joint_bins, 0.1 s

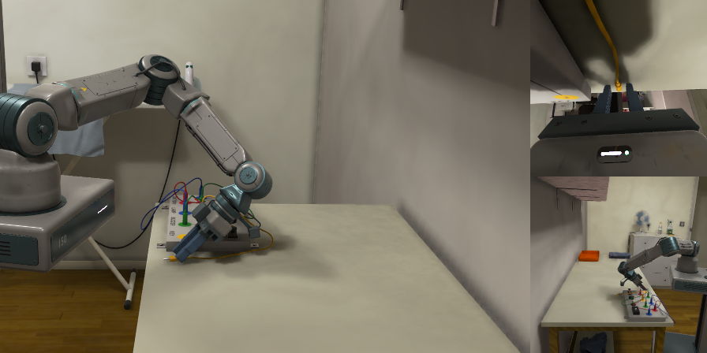R joints -69 79 -60 107 -131 -86 133, 348 134 19, -64 -31 -70, 43 -90 1, 26. Torso joints 517. Camera 747 -1270 605, -15 95 -27, 99 17 4

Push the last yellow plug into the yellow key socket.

128 128 128 128 128 128 128 61 128
